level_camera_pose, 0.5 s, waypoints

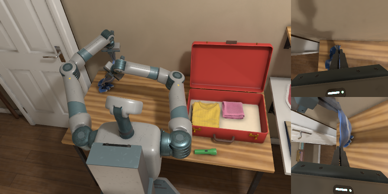R -387 1085 1276, -51 69 51, 67 69 -27, 3. L -359 1080 1462, -7 94 34, 100 8 -3, 5. Base. Camera 2050, -8 72 69, 99 11 0
R403771569449569551567569473003 L410770616493594534600508497005 B500500500

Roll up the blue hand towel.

R414757565452575545583556495005 L410757610491591540599502517006
